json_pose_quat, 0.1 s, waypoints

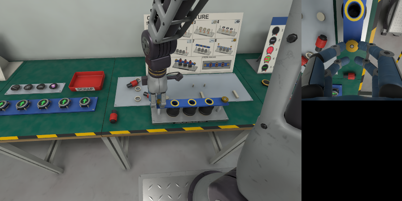R 649 140 109, 0 0 -100, -100 -8 0, 23, tips 18 -19 146, 18 20 146, -18 13 144, -18 -13 144. Base. Head -4 51. Camera 298 185 546, 63 -4 -78, -7 -100 0
{"arm": {"position": [0.649, 0.140, 0.109], "rotation": [0.001, -0.736, 0.677, 0.000], "gripper": 0.023, "thumb": [0.018, -0.019, 0.146], "index": [0.018, 0.020, 0.146], "middle": [-0.018, 0.013, 0.144], "ring": [-0.018, -0.013, 0.144]}, "base": [0.000, 0.000, 0.000], "head": [-0.066, 0.887]}

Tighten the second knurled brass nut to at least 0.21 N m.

{"arm": {"position": [0.658, 0.138, 0.109], "rotation": [0.001, -0.530, 0.848, 0.000], "gripper": 0.008, "thumb": [0.018, -0.010, 0.143], "index": [0.018, 0.007, 0.142], "middle": [-0.018, 0.007, 0.142], "ring": [-0.018, -0.007, 0.142]}, "head": [-0.063, 0.886]}
